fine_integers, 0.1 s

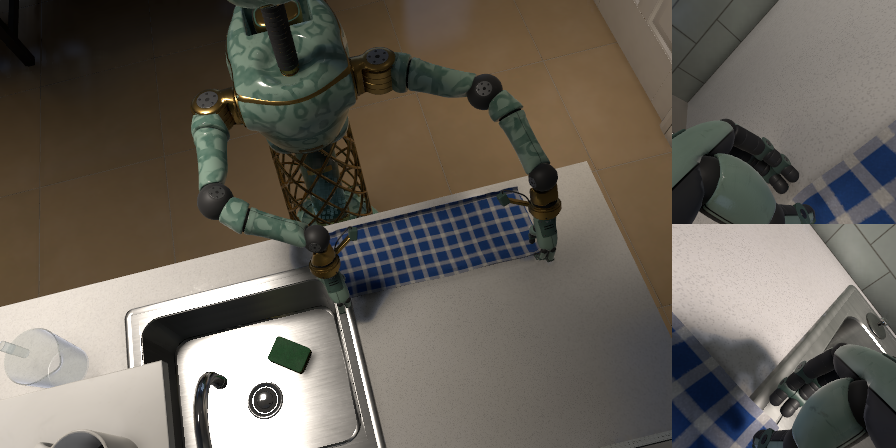R 472 -8 950, -18 -1 -98, 98 7 -18, 22, tips 13 22 104, 17 57 105, 3 57 106. L 472 443 945, -10 -1 -99, -99 -10 11, 21, tips 13 -23 104, 18 -56 106, 4 -56 105. Camera 874 36 2182, -42 -1 -91, 21 97 -11
47167,-808,94973,-20527,-22054,1952,2209,1251,2218,10431,1750,5672,10526,345,5704,10556,47217,44280,94527,22661,-20544,-1043,2059,1279,-2302,10449,1752,-5631,10555,390,-5611,10535

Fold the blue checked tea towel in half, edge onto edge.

45406,-837,96524,-20567,-22078,1944,2818,1258,1898,10415,1767,5950,10521,337,6013,10547,45560,44376,96296,22663,-20539,-1046,2795,1267,-1952,10442,1767,-5927,10551,374,-5931,10521
